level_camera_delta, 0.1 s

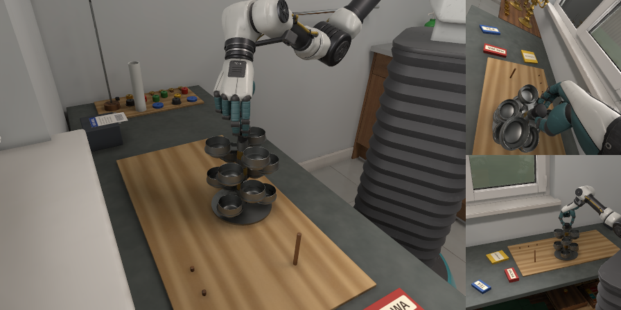R 19 314 629, 0 100 0, -15 0 -99, 25, tips 14 27 124, 24 68 125, 6 67 124, -9 40 63, -21 39 57. Base. Camera 1320, 0 52 85, 100 0 0

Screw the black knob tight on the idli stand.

R501500499499551501485t503519495i498488497m500492497r500500498l500501498 B500500500
